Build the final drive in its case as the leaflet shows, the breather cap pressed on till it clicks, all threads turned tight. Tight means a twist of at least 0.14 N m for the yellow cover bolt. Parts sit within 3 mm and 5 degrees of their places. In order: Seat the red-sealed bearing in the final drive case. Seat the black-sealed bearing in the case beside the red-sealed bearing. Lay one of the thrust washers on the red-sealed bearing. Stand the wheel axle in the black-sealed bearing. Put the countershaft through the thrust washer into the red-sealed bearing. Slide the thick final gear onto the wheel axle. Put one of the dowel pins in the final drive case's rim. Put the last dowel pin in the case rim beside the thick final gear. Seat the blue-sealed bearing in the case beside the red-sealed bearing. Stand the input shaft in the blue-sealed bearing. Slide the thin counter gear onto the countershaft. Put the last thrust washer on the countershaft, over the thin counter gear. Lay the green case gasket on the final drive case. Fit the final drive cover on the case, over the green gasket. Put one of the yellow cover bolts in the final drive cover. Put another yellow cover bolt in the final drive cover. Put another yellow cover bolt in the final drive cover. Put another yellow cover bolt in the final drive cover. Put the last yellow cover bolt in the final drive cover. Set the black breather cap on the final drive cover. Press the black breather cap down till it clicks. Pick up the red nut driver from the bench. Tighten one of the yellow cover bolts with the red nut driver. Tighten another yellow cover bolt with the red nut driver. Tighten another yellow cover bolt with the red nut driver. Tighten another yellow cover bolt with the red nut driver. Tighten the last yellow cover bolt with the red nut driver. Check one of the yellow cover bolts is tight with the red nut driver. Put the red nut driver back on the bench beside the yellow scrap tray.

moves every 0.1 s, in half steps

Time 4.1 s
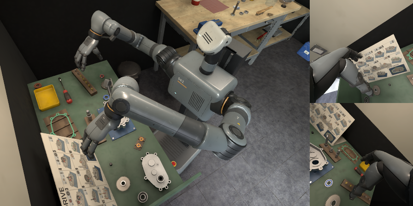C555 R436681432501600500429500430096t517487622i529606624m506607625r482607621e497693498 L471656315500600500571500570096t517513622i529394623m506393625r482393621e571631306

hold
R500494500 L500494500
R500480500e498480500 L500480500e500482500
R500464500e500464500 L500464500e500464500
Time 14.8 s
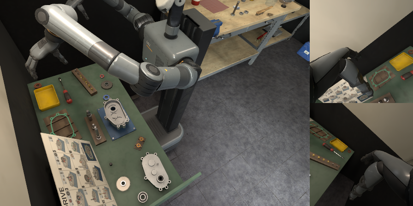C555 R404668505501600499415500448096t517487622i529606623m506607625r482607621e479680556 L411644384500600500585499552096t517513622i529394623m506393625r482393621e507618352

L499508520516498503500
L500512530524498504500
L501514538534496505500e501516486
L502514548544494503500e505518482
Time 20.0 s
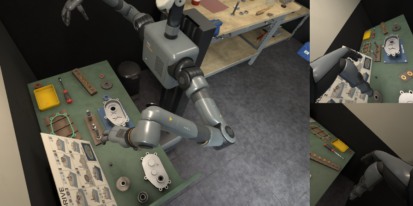C555 R403668503500600499416500445096t517487622i529606623m506607625r482607621e478679556 L487677322500600500592500460096t517513622i529394623m506393625r482393621e586668328

R494500445498482502500e475498490
R496502425498476502500e463496485
R497500410498470502500e455488483
R502500398498466504500e453484480
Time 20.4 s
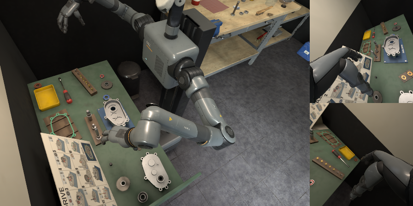C555 R402668485499600498429498430096t517487622i529606623m506607625r482607621e470678553 L487677322500600500592500460096t517513622i529394623m506393625r482393621e586668328

R510498388498462504500e449480478
R519500381498460504500e448476476
R525502380498458504500e448470472
R531504384500458502500e450462472
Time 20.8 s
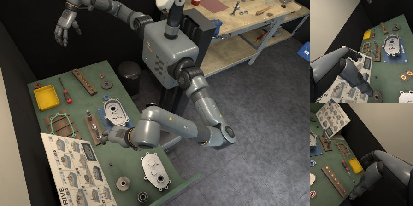C555 R407669460498600498453497412096t517487622i529606623m506607625r482607621e459671547 L487677322500600500592500460096t517513622i529394623m506393625r482393621e586668328

R538506393500460502500
R541510405500462502500
R540512419502466502500e468450476
R537516431502472500500e475442480
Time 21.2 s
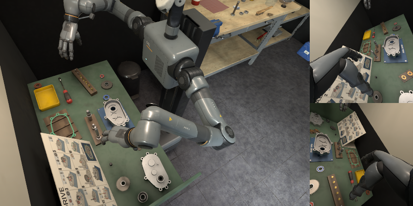C555 R415671440497600500479499402096t517487622i529606623m506607625r482607621e450660541 L487677322500600500592500460096t517513622i529394623m506393625r482393621e586668328

R532516444502476498500e483446483
R527516458502482498500e491450489
R520516471500486498500e499450492
R515514481500490498500e506450498
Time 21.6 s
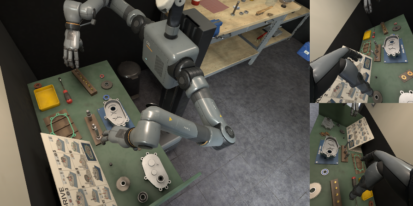C555 R421675432498600502492502400096t517487622i529606623m506607625r482607621e447648538 L487677322500600500592500460096t517513622i529394623m506393625r482393621e586668328

R509512489498494498500e510456501
R504508494e512462503
R502508498498498498500e512466503
R500506502498500498500e512472503
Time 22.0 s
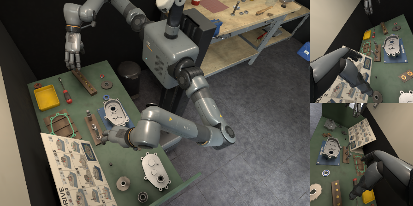C555 R422677431499600501494501400096t517487622i529606623m506607625r482607621e449640538 L487677322500600500592500460096t517513622i529394623m506393625r482393621e586668328

R498504502e510480503
R498502502e508486503
R498500502498500500500
hold
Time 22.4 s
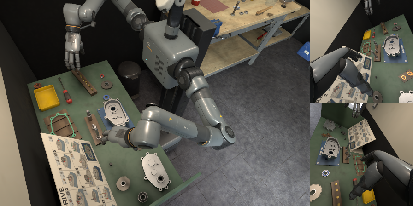C555 R421677431500600500493500400096t517487622i529606623m506607625r482607621e451637539 L487677322500600500591500460096t517513622i529394623m506393625r482393621e586668328

hold
hold
Le506482500
Le520460503
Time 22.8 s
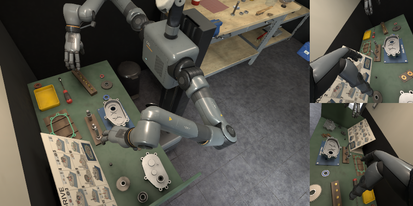C555 R421677431500600500493500400096t517487622i529606623m506607625r482607621e451637539 L487677322500600500591500460096t517513622i529394623m506393625r482393621e586666328

L502500500e524446506
Re500502500 Le523442508
Le519448509
hold
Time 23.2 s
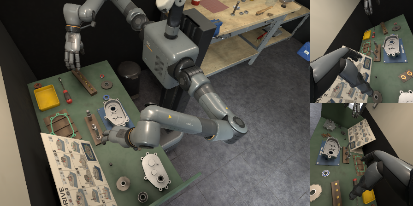C555 R421677431500600500494500400096t517487622i529606623m506607625r482607621e451637539 L488677322500600500591500460096t517513622i529394623m506393625r482393621e591655329

hold
hold
Lm500501500
Lm500515500r501508501
Lm500547486r503537497
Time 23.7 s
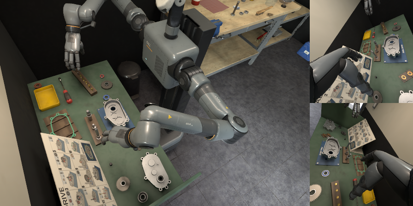C555 R421677431500600500494500400096t517487622i529606623m506607625r482607621e451637539 L488677322500600500591500460096t517513622i529394623m506396625r482395621e591654329

Li500501500m500556466r505563472
Lm500544454r504555452
Lm500520464r502530453
hold
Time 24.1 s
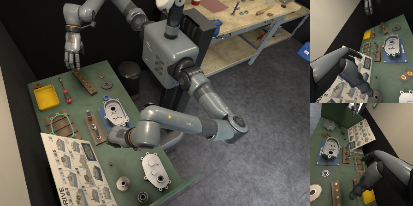C555 R421677431500600500494500400096t517487622i529606623m506607625r482607621e451637539 L488677322500600500591500460071t517513622i529395624m506455581r487460579e591654329

Lm500501494
Lm500500498r500500495
L496502506t500495502i499511502r500499496
L491506515t500489502i499516500
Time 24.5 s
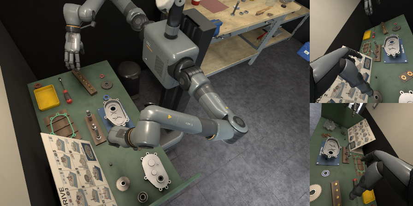C555 R421677431500600500494500400096t517487622i529606623m506607625r482607621e451637539 L487677322500600500591500460069t517512622i529397624m506456575r487460568e591654329

L484512529i499515498
L475520542500498500500t500489501i499512492e498484500
L466526556t500490496i499511485e490478497
L459532569500498502500t500490492i499511487e482478495
